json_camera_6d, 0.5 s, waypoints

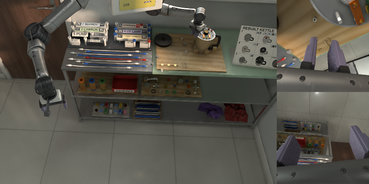R -427 75 1289, -2 60 80, -97 19 -17, 94. L 422 -433 1882, -2 59 80, 69 59 -42, 24. Base. Camera 1456, 2 -59 -80
{"right": {"position": [-0.427, 0.075, 1.289], "rotation": [0.259, 0.779, -0.570, -0.965, 0.194, -0.174], "gripper": 0.094}, "left": {"position": [0.422, -0.433, 1.882], "rotation": [0.728, -0.542, 0.420, 0.685, 0.594, -0.421], "gripper": 0.024}, "base": [0.000, 0.000, 0.000]}

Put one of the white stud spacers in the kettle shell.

{"right": {"position": [-0.426, 0.074, 1.290], "rotation": [0.259, 0.780, -0.570, -0.966, 0.195, -0.173], "gripper": 0.094}, "left": {"position": [0.375, -0.343, 2.002], "rotation": [0.886, -0.361, 0.291, 0.464, 0.720, -0.516], "gripper": 0.024}, "base": [0.000, 0.000, 0.000]}
